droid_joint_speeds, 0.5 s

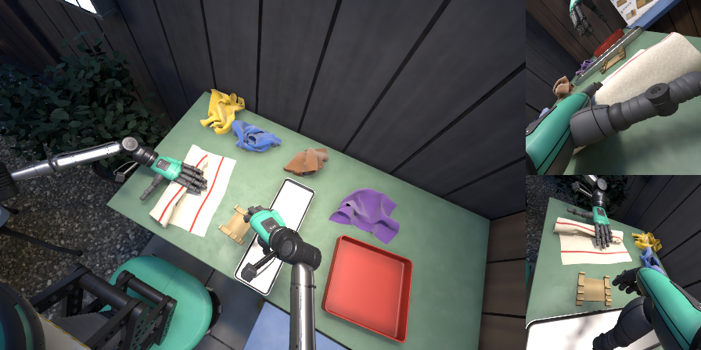R joints 58 81 -70 101 113 -51 -49, 437 -320 891, -8 5 -100, 57 82 0, 88, tips 15 -5 124, 21 98 125, 4 98 125, -13 99 122, -28 99 105. L joints 44 22 -57 57 107 -53 -88, 503 17 730, 4 -32 -95, -8 94 -32, 96, tips 122 -3 33, 27 -143 97, 4 -154 102, -17 -145 97, -40 -124 84. Torso joints 286. Base. Camera 308 -365 1560, 41 15 -90, 45 -89 5

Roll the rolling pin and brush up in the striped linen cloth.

[0.00, 0.00, 0.00, 0.00, 0.00, 0.00, 0.00, 0.08, 0.000, 0.000, 0.000, 0.000, 0.000, 0.000, 0.000, 0.000, 0.000, 0.000, 0.000, 0.000, 0.000, 0.000, 0.000, 0.01, -0.12, 0.03, -0.12, 0.02, 0.00, -0.07, 0.00, 0.000, 0.000, 0.000, 0.000, 0.000, 0.000, 0.000, 0.000, 0.000, 0.000, 0.000, 0.000, 0.000, 0.000, 0.000, 0.000, 0.000, 0.000, 0.000]
